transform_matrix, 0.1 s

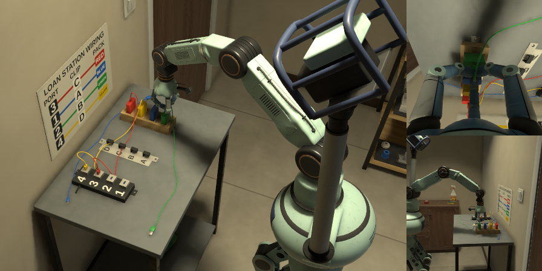R 577 -216 101, 0 0 -100, 42 91 0, 0, tips 0 -9 131, 8 4 132, -6 3 132. Base. Camera -17 1138 1435, 22 -68 -70, -93 -36 5
matrix: -0.907 0.421 0.000 0.577 0.421 0.907 0.001 -0.216 0.000 0.001 -1.000 0.101; gripper: 0.000; thumb: 0.000 -0.009 0.131; index: 0.008 0.004 0.132; middle: -0.006 0.003 0.132
base: 0.000 0.000 0.000

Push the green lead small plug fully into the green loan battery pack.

matrix: -0.907 0.421 -0.006 0.576 0.421 0.907 0.007 -0.217 0.008 0.004 -1.000 0.091; thumb: 0.000 -0.003 0.129; index: -0.001 -0.001 0.126; middle: 0.001 -0.001 0.126
